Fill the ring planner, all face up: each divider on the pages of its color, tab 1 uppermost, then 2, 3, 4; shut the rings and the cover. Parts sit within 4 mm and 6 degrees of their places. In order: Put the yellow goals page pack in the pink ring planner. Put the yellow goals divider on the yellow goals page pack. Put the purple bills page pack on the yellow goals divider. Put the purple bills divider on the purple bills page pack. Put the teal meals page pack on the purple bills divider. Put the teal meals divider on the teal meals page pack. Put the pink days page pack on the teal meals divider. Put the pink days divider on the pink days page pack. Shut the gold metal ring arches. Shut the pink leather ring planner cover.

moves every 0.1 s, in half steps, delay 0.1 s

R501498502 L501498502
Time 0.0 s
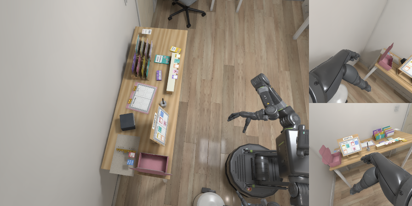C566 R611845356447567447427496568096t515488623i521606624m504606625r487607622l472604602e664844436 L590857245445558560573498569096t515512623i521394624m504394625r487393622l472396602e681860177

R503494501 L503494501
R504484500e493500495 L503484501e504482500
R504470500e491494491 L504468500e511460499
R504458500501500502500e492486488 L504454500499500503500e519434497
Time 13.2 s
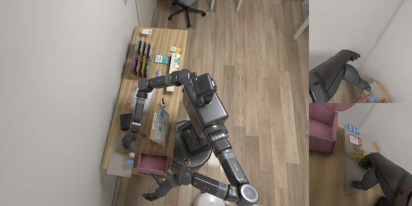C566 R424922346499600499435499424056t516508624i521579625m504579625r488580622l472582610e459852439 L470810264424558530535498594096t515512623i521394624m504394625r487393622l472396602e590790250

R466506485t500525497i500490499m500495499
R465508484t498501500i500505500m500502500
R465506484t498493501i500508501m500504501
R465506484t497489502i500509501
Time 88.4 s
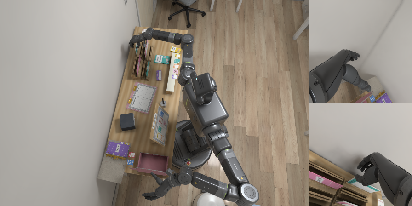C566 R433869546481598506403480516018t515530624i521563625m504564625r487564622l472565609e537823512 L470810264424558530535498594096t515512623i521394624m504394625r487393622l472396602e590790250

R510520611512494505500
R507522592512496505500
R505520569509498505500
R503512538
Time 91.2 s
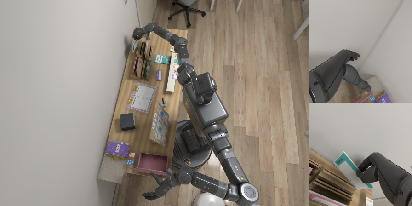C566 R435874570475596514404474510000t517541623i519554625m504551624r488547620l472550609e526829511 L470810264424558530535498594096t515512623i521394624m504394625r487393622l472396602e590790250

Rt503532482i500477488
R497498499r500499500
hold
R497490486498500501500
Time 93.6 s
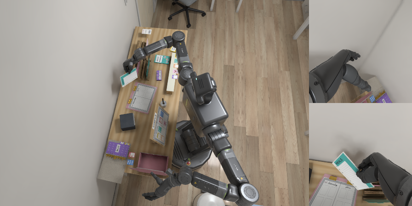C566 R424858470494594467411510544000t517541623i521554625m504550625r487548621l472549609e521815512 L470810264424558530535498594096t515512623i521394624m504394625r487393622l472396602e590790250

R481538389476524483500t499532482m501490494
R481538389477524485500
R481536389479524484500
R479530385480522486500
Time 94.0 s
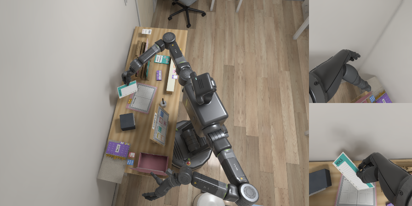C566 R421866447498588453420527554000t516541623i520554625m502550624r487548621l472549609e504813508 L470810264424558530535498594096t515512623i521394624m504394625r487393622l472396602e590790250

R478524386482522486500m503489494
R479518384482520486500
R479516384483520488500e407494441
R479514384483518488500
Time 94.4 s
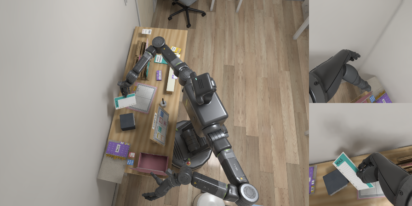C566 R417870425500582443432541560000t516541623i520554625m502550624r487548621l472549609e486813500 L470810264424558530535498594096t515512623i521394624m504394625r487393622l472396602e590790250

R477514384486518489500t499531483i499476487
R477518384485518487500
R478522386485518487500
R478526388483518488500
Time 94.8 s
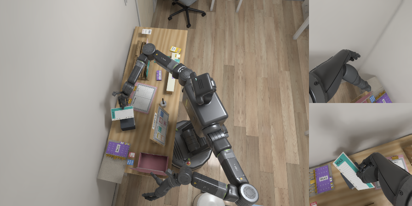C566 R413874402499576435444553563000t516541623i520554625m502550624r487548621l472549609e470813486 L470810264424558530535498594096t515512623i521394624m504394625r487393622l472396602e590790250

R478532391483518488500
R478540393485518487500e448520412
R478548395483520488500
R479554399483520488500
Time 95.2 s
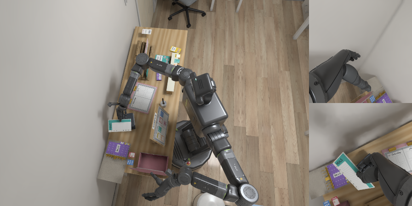C566 R409881379497569428457564563000t516541623i520554625m502550624r487548621l472549609e458817469 L470810264424558530535498594096t515512623i521394624m504394625r487393622l472396602e590790250

R479560403483520488500t498531483m503488493r500499500
R481566407482520486500
R480572410482520486500m502489494
R481572420485520487500i499476487m499491495e493548414
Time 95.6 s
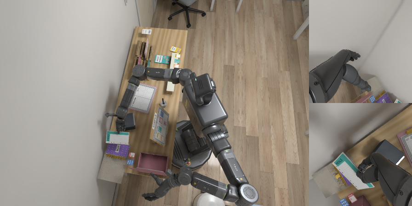C566 R404893359492561421472575560000t516541623i520553625m507551625r487548621l472549609e452825451 L470810264424558530535498594096t515512623i521394624m504394625r487393622l472396602e590790250

R484568432487516491500m498492495
R489560450490512494500
R493554468493508495500m500490494r501497499
R495534485496506497500
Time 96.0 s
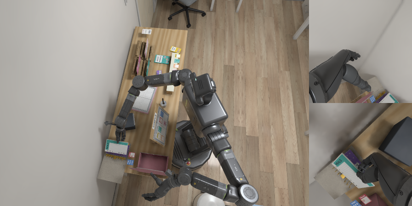C566 R402906346488555418483581557000t515541623i521553625m505551625r487549622l472549609e452835435 L470810263424558530535498594096t515512623i521394624m504394625r487393622l472396602e590790250

R498516496497504499500
hold
Rm498491496
hold
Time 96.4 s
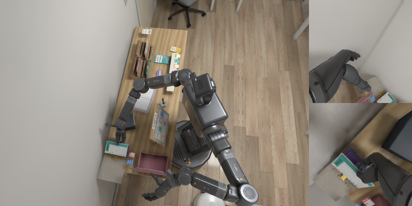C566 R401910344487554417485582556000t516541623i521553625m507551625r487549622l472549609e453838432 L470810264424558530535498594096t515512623i521394624m504394625r487393622l472396602e590790250

Rm499490495
Rm501489494
R502496504
R502494508
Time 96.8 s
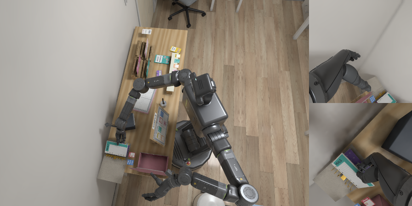C566 R401910344487554417485582556000t515541623i521553625m506551625r487549622l472549609e453838432 L470810264424558530535497594096t515512623i521394624m504394625r487393622l472396602e590790250

hold
Rm498490495r501496498
hold
hold
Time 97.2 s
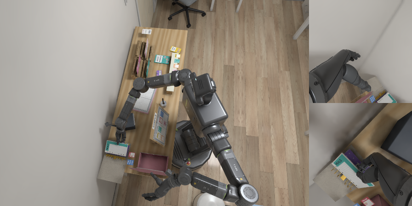C566 R401909345487554417485582556000t515541623i521553625m504551625r487549622l472549609e453838433 L470810264424558530535498594096t515512623i521394624m504394625r487393622l472396602e590790250

R501500502497500499500m501489493
R501502502496500497500
R501502502496502495500m503488492
R501500502495502494500
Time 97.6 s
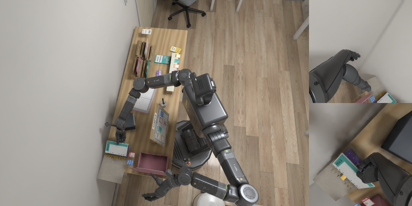C566 R401910345488553416486583555000t515541623i521553625m502550625r488548622l472549609e453838433 L470810264424558530535497594096t515512623i521394624m504394625r487393622l472396602e590790250

R501500502495502494500
R499502503496502495500m500490495r500498499
R499504503496500495500
R501506502
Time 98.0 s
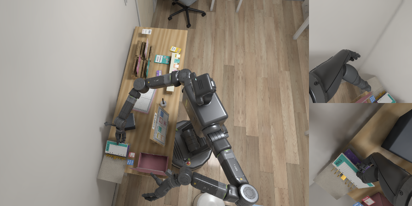C566 R401910345488551415490585552000t516541623i521553625m506551625r487549622l472549609e453840433 L470810264424558530535498594096t515512623i521394624m504394625r487393622l472396602e590790250

R501508502
R501512502
R502516504
R502516504
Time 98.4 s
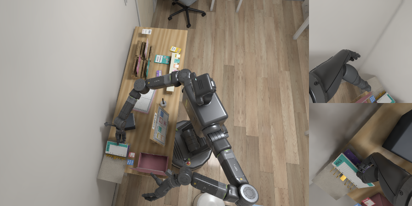C566 R401913345489551414491585552000t515541623i521553625m506551625r487549622l472549609e454841432 L470810264424558530535498594096t515512623i521394624m504394625r487393622l472396602e590790250

R502510504
hold
R501498502
hold
Rr501496498
R501498502t498516493i499488495m499495497r500498499
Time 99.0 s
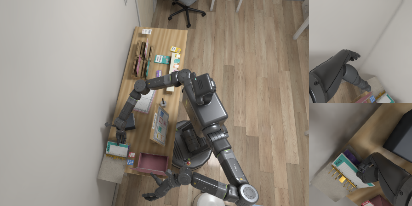C566 R401915345489551414491585551000t515541623i521553625m506551625r487549622l472549609e454843431 L470810264424558530535498594096t515512623i521394624m504394625r487393622l472396602e590790250

Rt500501500i500499500m500499500r500501500
Rt500499500i500501500m500501500l500501500
Rt500499500i501502500m501502500r500502500l500502500
Rt499499499i500502499m501502499r500503500l500503500
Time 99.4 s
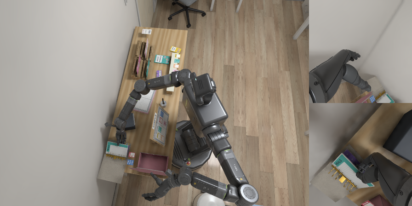C566 R401915345489551414491585551000t516539624i520555625m505552626r487550622l472550609e454843431 L470810264424558530535498594096t515512623i521394624m504394625r487393622l472396602e590790250

Rt499498500i500502500m501503500r500503500l500504500
Rt499492500i500508500m500510500r500511500l500510500
Rt500493501m499509500r501509500l500513500
Rm498507500r501509500l500509500
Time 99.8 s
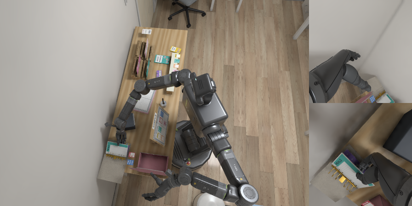C566 R401915345489551414491585551007t515536623i521559625m506557625r487554622l472555609e454843431 L470810264424558530535498594096t515512623i521394624m504394625r487393622l472396602e590790250

Rr500505500l501506500
R501498502504504498500
R500498500510508493500
R501498497519512489500
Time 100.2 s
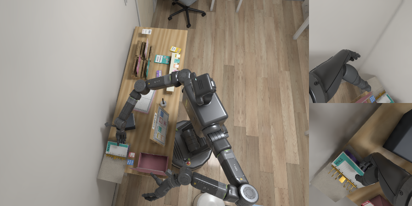C566 R401915345489551415491585552018t515530624i521564625m504564625r487564622l473565609e454842431 L470810264424558530535498594096t515512623i521394624m504394625r487393622l472396602e590790250

R502498495526516485500
R502502495532520484500
R499502494534520483500
R502500504529518486500
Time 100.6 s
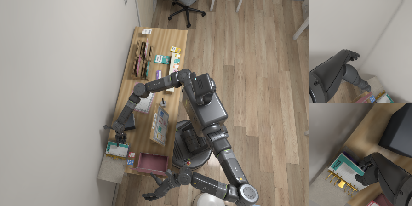C566 R401916344486565425504576565019t515530624i521564625m504564625r487564622l473566609e454840420 L470810264424558530535498594096t515512623i521394624m504394625r487393622l472396602e590790250

R507498519520512490500
R509488531511506495500i500499500
R508472534e485476537
R512448534502494499500
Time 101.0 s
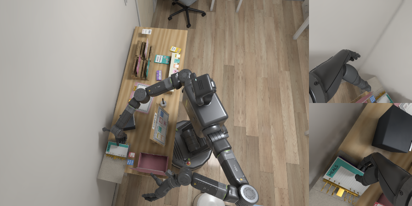C566 R401916347485577438516564575018t515530624i521564625m504564625r487564622l473566609e455838413 L470810263424558530535497594096t515512623i521394624m504394625r487393622l472396602e590789250

R521424539506484499500
R533410549513472498500
R540406563514466497500
R543412579517462498500e490438585
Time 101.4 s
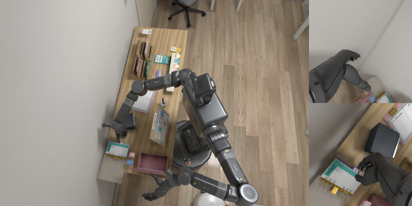C566 R406901356493580441507560580018t515530624i521563625m504564625r487564622l473566609e450827429 L470810264424558530535498594096t515512623i521394624m504394625r487393622l472396602e590790250

R544424590515460499500e498440590
R542438600516458501500
R540454609515460504500
R539468615514462506500
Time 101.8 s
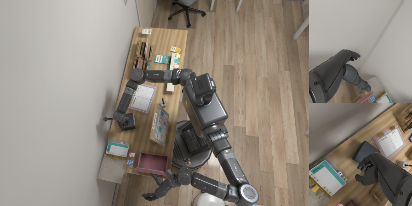C566 R414889371505585448488552585018t515530624i521563625m504564625r487564622l473566609e450818442 L470810264424558530535498594096t515512623i521394624m504394625r487393622l472396602e590790250

R538478619514462506500
R537486620514462506500
R535490621514464506500e546478602
R534494619514466506500
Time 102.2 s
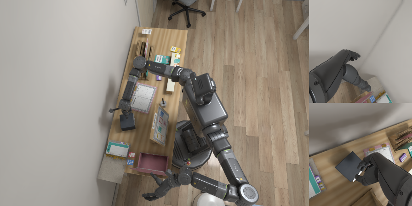C566 R421884394513590459464543583018t515530624i521563625m504564625r487564622l473566609e455814463 L470810264424558530535498594096t515512623i521394624m504394625r487393622l472396602e590790250

R534492619515464508500
R536488618516464510500
R538490617518462509500
R539490617520464510500e585494587
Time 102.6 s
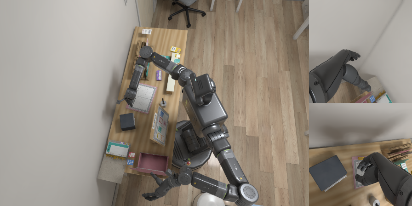C566 R427883418516595472442532575018t515530624i521563625m504564625r487564622l473566609e467812482 L470810264424558530535498594096t515512623i521394624m504394625r487393622l472396602e590790250

R539490615520464510500
R539490617519466511500
R541496616518468509500
R541496616516470510500
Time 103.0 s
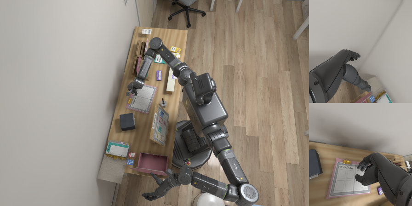C566 R435881441514598488424518562018t515530624i521563625m504564625r487564622l473566609e485812499 L470810264424558530535498594096t515512623i521394624m504394625r487393622l472396602e590790250

R541500616516472510500
R540502618514472511500
R540504618512474510500
R538506617512474510500e651508513
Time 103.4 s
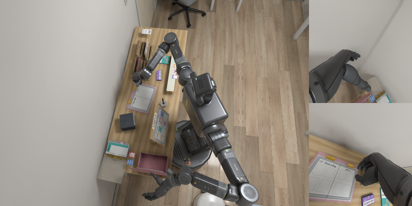C566 R442881465508600500412507547018t515530624i521563625m504564625r487564622l473566609e513815511 L470810264424558530535498594096t515512623i521394624m504394625r487393622l472396602e590790250

R538508617512476510500
R538512617512476510500
R538512617512478510500
R537514616510478511500
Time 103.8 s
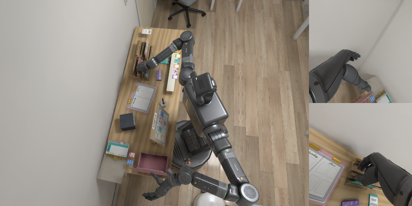C566 R450883488500600508405498531018t515530624i521563625m504564625r487564622l473566609e541815512 L470810264424558530535498594096t515512623i521394624m504394625r487393622l472396602e590790250

R537518616510478511500e575472481
R533520604509480509500e548470485
R524520582506484508500e522476491
R515516553504488505500
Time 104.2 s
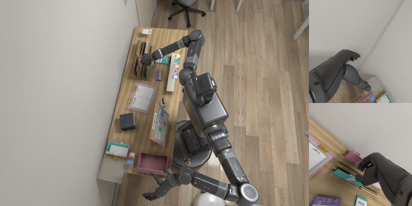C566 R456887511492599514402490517018t515530624i521563625m504564625r487564622l473566609e555810509 L470810264424558530535498594096t515512623i521394624m504394625r487393622l472396602e590790250

R505510524
hold
hold
hold
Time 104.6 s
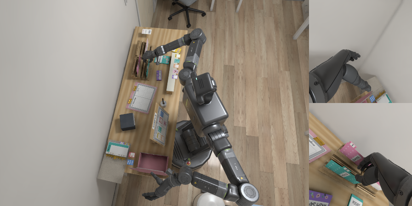C566 R458889518489598515401487511018t515530624i521563625m504564625r487564622l473566609e555806509 L470810264424558530535498594096t515512623i521394624m504394625r487393622l472396602e590789250

hold
hold
R497500495
R496500493
hold
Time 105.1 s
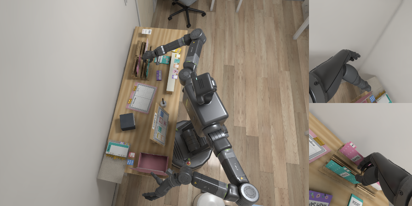C566 R458889518489598515401487512018t515530624i521563625m504564625r487564622l473566609e556807509 L470810264424558530535498594096t515512623i521394624m504394625r487393622l472396602e590789250

R496498497
hold
hold
R497516499
R497534499
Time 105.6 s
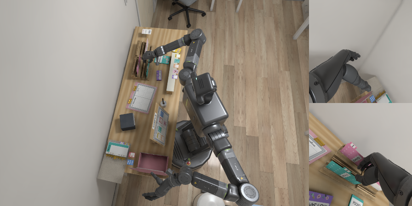C566 R458889517489598515401487512018t515530624i521563625m504564625r487564622l473566609e555807509 L470810264424558530535498594096t515512623i521394624m504394625r487393622l472396602e590789250

R497546499
R499544498499500498500
R498540496
R499534498t500502500i500498500m500497500r500497500l500497500
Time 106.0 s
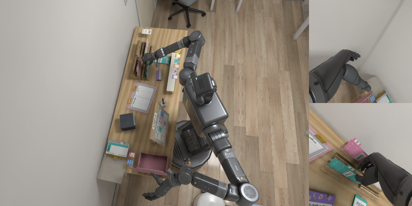C566 R458897518490598515401488512018t515530624i521563625m504564625r487564622l473566609e554813509 L470810264424558530535498594096t515512623i521394624m504394625r487393622l472396602e590789250

R499524498t500504500i500496500m500495500r500494500l500495500
R500512500m500495500l500495500
Rt499504500i500496500m500495500r500494500l500495500
Rt499504500i500496500m500495500r500494500l500495500
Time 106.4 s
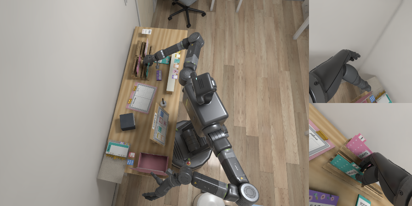C566 R458902518490598515401488512011t516533624i521560625m504559625r487559622l473561609e553817509 L470810264424558530535498594096t515512623i521394624m504394625r487393622l472396602e590789250

Rt500504500i500496500m500495500r500494500l500495500
Rt500504500i500495500m500495500r500495500l500494500
Rt500504500i500495500m500495500
R499494498t500501500i500495500
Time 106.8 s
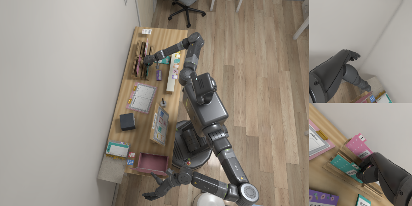C566 R458902518490598515401488512002t515538624i521555625m504554626r487553622l472555610e553817509 L470810264424558530535498594096t515512623i521394624m504394625r487393622l472396602e590789250

R499474498t501508497i500497498m500498498r501497499l500497500
R499452498t503523490i499491495m500495496r501495498
R497438499t505535481i499484491m500491494r501494497
R498440496t505536479i499482491m501489494r501493497
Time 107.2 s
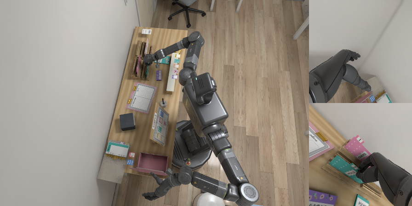C566 R458898518490598515401488512000t515540624i521552624m504552625r487552622l472551610e554813509 L470810264424558530535498594096t515512623i521394624m504394625r487393622l472396602e590789250

R496460497t505534480i500480490r501495498
Rt504533481i501478489r500498499
hold
hold
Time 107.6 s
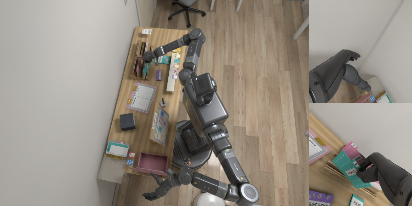C566 R458890517490598515401488512000t517543623i520554625m506551624r488547621l472550610e554806509 L470810264424558530535498594096t515512623i521394624m504394625r487393622l472396602e590789250

hold
hold
R490488476497504499500
R479476448494508496500e496518502
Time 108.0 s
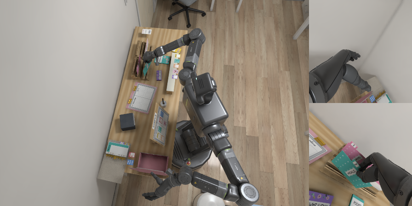C566 R458890517490598515401488512000t517543623i521554625m506551625r487548620l472550610e554807509 L470810264424558530535498594096t515512623i521394624m504394625r487393622l472396602e590789250

R466470417489514492500
R459472398486516489500
R455474386485518487500t502532481
R454478384485520487500
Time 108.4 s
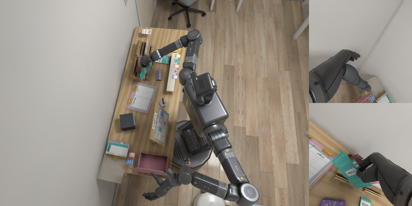C566 R452885501496600508402495522000t517543623i521554625m506551625r487548620l472550610e550810510 L470810264424558530535498594096t515512623i521394624m504394625r487393622l472396602e590789250

R454480384483520488500
R454482384483520488500e395516509
R457484385483520488500e391516500
R456486383483520488500
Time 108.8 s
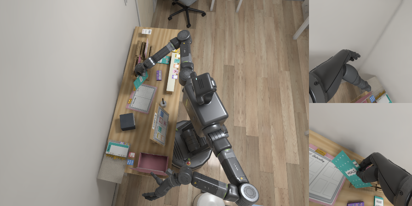C566 R444881478505600497406506535000t517543623i521554625m506551625r487548620l472550610e533813513 L470810264424558530535498594096t515512623i521394624m504394625r487393622l472396602e590789250

R457486385481520489500t501532482r501498500
R457490385481522489500
R457492385480524490500
R458494383479526488500
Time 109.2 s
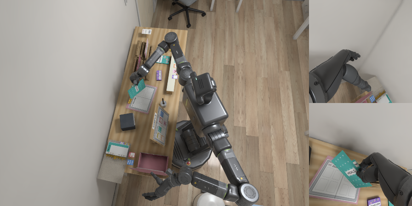C566 R436879455511598484413517546000t517543623i521554625m506551625r488548621l472550610e509814510 L470810264424558530535498594096t515512623i521394624m504394625r487393622l472396602e590790250

R461498383477526489500
R463504384475528490500
R463506384473530491500
R464506386473530491500e410492435
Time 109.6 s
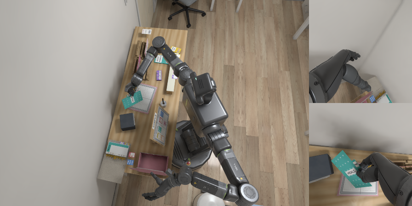C566 R429879432513593466424531557000t517543623i521554625m506551625r488548621l472550610e487813500 L470810264424558530535498594096t515512623i521394624m504394625r487393622l472396602e590790250

R462506387474530488500
R459506389474530488500
R458506387474530488500
R458508387475528490500
